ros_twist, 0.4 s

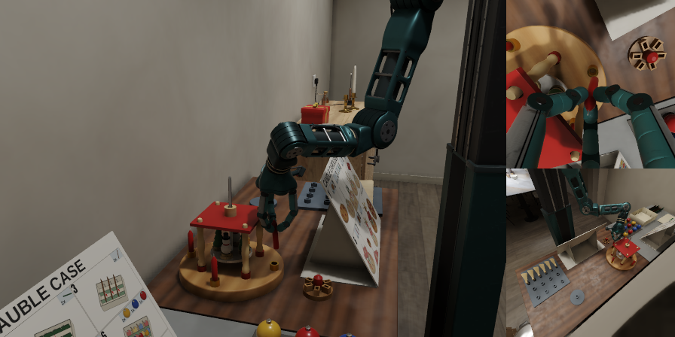R 406 178 150, 2 0 -100, -38 93 -1, 9, tips 0 -12 152, 11 6 152, -12 7 152. Base. Camera 341 1203 612, 11 -95 -29, -99 -11 -1

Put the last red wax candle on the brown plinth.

twist: {linear: {x: -0.002, y: 0.008, z: -0.065}, angular: {x: -0.09, y: -0.11, z: -0.10}}
gripper: {position: 0.000}
thumb: {thumb_x: 0.000, thumb_y: 0.000, thumb_z: 0.000}
index: {index_x: 0.000, index_y: 0.000, index_z: 0.000}
middle: {middle_x: 0.000, middle_y: 0.000, middle_z: 0.000}
cmd_vel: {linear: {x: 0.000, y: 0.000}, angular: {z: 0.000}}
